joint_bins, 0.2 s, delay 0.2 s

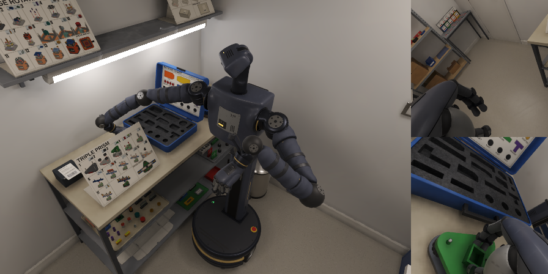R joints 63 64 -109 31 -67 94 -17, 300 -679 64, 0 1 -100, -94 35 0, 27, tips 16 26 124, 24 68 125, 6 68 125, -10 43 56, -22 42 51. L joints 58 53 -31 133 69 -100 41, 438 201 386, 0 0 -100, -94 34 0, 21, tips 15 -29 125, 24 -65 125, 7 -65 125, -10 -41 66, -21 -39 60. Torso joints 842. Base. Camera 1002 543 1192, -61 -47 -64, -63 78 2

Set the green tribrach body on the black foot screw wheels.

128 128 128 127 128 128 128 86 128 120 129 128 133 129 128 133 129 128 128 128 128 128 128 128 128 128 128 128 128 128 57 128 128 128 128 128 128 128 128 128 128 128 128 128 128 128 128 128 128 128
